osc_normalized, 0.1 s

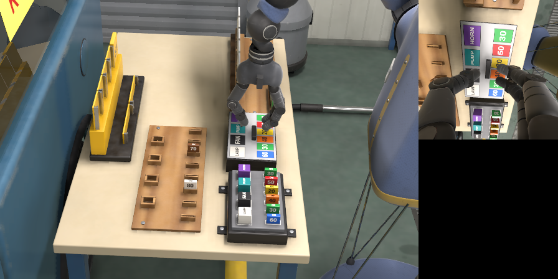R 474 60 92, 1 0 -100, -99 -12 -1, 33, tips 0 -29 177, 15 27 178, -15 27 178. Camera 387 1488 1067, 11 -80 -59, -99 -16 3

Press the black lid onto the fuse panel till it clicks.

[-0.002, 0.001, 0.002, 0.000, 0.000, 0.000, 0.56, 0.000, 0.000, 0.000, 0.000, 0.000, 0.000, 0.000, 0.000, 0.000]
